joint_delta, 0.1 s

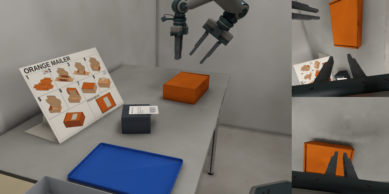R joints 82 9 -105 58 92 -71 46, 734 -54 962, 1 0 -100, 6 -100 0, 18. L joints 91 20 -122 125 42 -86 36, 568 106 1012, 56 14 -81, -81 -12 -58, 49. Torso joints 877. Base. Camera 152 1242 1292, 48 -79 -37, -86 -52 -1

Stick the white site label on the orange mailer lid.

R486503493496501508495482 L464544426539365422579495 B500500500
